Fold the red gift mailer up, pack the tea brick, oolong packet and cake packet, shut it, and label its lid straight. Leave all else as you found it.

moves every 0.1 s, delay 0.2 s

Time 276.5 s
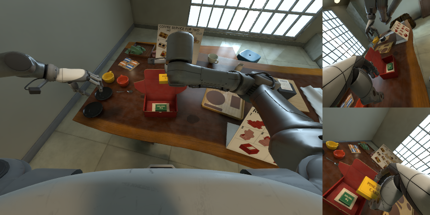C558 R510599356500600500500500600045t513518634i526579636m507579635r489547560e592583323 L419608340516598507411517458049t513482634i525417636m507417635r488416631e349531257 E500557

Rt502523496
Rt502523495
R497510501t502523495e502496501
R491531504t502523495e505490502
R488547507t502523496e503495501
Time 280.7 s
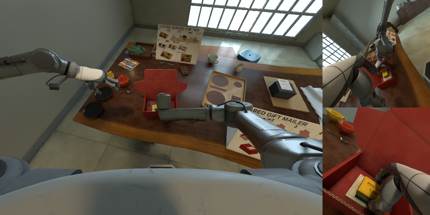C558 R500674365500600500500500600049t513516634i526580635m507581636r489547560e583609309 L435611344515599509402516487073t511493634i525405635m507402635r489457572e352543272 E500557

R501466499500499500500t500498500 L524509516504516502500t501492500i500505500m500510500e520519536
R501458499500497500500t500501500r500499506 L522510517504517503500t500498500i500505500m500505500
R500463498501490500500t500502500r500498505e512479513 L520511518504517503500t500498500m500504500
R500473498502484499500r500498504 L519510520505517502500t500496499i500504499m500503499r500500499
R502480497502482499500 L518511521505517502500t500501500i500501500m500501500r500500499
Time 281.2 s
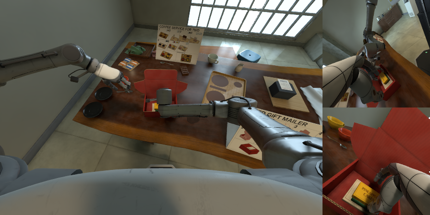C558 R500661365500600501498499600062t512511634i526589635m507588636r489545567e586604312 L448617353514598512403511520046t514480634i525417635m507418635r489457572e361554290 E500557

R505482497501481499500 L516512522504517503500t500498500i500501500m500501500
R508484497501481499500r500500501 L515512524504516503500t500501500i501499500m500499500r500500501
R511486496502481499500 L514512525504516503500r500500501
R512486496502481500500 L514512526504515503500i500499500
R514487496502481500500e525476500 L513512528504513502500e537506528
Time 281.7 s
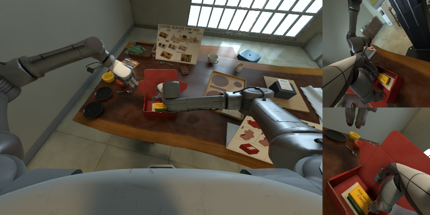C558 R501650364502600504466496594060t512513634i526589635m507589636r489543571e596593315 L457623365515598515413505550042t514478634i525421635m507420635r489457571e375563306 E500557

R516489496502481499500 L510513532503508502500
R516490496501481499500 L506513533
R516491496501481500500 L503508521
R517491496502482500500 L501502507
R517491495502482499500
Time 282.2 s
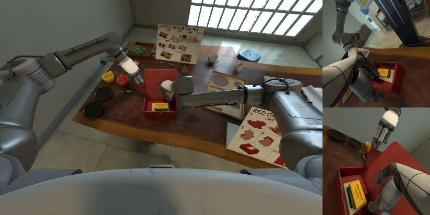C558 R508644362501600509436494576060t512513634i526589635m507589636r489544571e608581315 L462631382515598516425501566043t514479634i525420635m507419635r489457572e393567320 E500557

R517491496502481499500 L499498498
R517492498501481499500
R516492500501481499500
R515493500501481499500e504457506
R514492499502481499500e499454508
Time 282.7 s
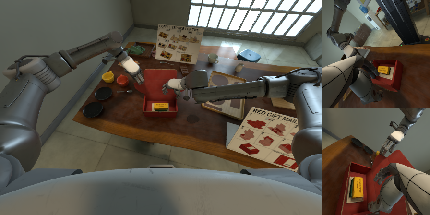C558 R516640361499599513413493550060t512513634i526589635m507589636r489544571e619567313 L462631384514598517424500565043t514479634i525420635m507419635r489457572e395567321 E500557

R512491500502481499500
R510491501501481499500
R509491501501481499500
R509491502501482499500
R511490504502482499500e427419525
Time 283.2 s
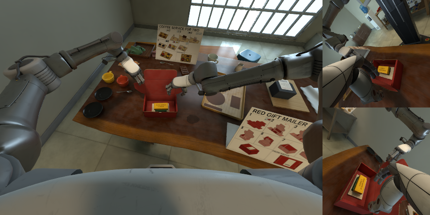C558 R523636361495599516402493516060t512513634i526589635m507589636r489544571e617543316 L462632384514598517424500565043t514479634i525420635m507419635r489457572e395568321 E500557

R513488507503482498500e432439518
R514488507502482497500e461471509
R514491506501481497500e487496504
R516494506501481498500e496506504
R516495508501481498500e495508505
